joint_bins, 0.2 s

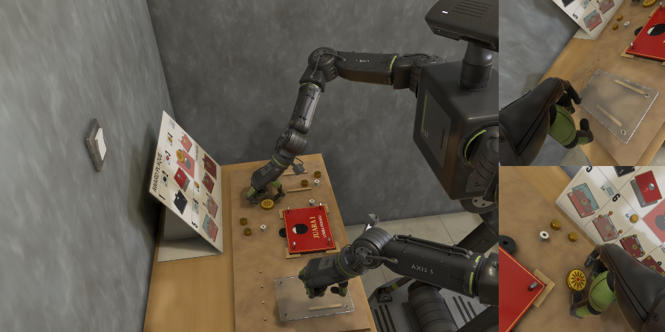R joints 90 37 -115 100 44 -48 77, 544 -134 25, 2 0 -100, 98 18 2, 32, tips 15 14 108, 16 79 109, 6 44 75, -10 40 66, -21 40 59. L joints 100 79 -112 120 72 -43 24, 440 294 107, 0 -1 -100, -91 42 0, 17, tips 17 -24 107, 17 -69 107, 6 -44 74, -10 -40 66, -22 -39 59. Torso joints 417. Base. Camera 550 970 992, 2 -80 -59, -99 6 -11

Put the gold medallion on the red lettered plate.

126 128 128 128 125 128 130 85 128 128 128 128 128 128 128 128 128 128 128 128 128 128 128 128 128 128 128 128 128 128 46 128 128 128 128 128 128 128 128 128 128 128 128 128 128 128 128 128 128 128
